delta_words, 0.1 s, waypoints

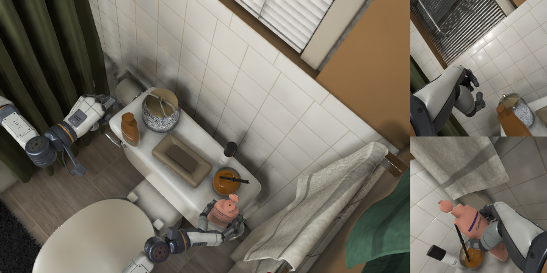R 202 1074 247, 51 17 84, 86 -3 -51, 62, tips 16 10 124, 21 86 125, 4 87 125, -13 87 121, -27 82 109. L -124 946 489, 52 65 56, -42 76 -49, 5, tips 17 -32 106, 18 -62 108, 7 -43 74, -10 -40 66, -21 -39 60. Camera 1505, 12 91 41, 99 -13 0

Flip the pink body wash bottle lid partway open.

R down 1 cw 1 open 7t500495500i500504500m500504500r500505500l500504500 L right 1 up 1 near 1 tipaway 0 close 1t500500501i500500500m500500500r500500499l500500500
